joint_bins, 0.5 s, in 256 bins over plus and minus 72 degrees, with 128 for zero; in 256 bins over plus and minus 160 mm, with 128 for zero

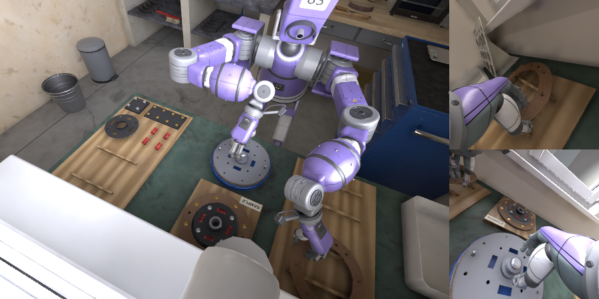R joints 131 27 -90 124 61 -101 107, 481 -30 89, 0 0 -100, 97 -24 0, 52, tips 15 13 125, 24 80 126, 6 80 125, -10 40 66. L joints 132 20 -108 48 71 -86 97, 713 252 60, -2 -5 -100, -39 -92 5, 29, tips 14 -24 124, 24 -68 125, 7 -69 126, -10 -42 56. Torso joints 287. Base. Camera 960 51 730, -57 -17 -80, -38 92 7

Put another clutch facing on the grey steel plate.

130 174 132 155 129 145 97 138 128 128 128 128 128 128 128 128 128 128 128 128 144 151 129 194 125 127 133 39 129 128 128 128 128 128 128 128 128 128 127 128 129 128 128 128
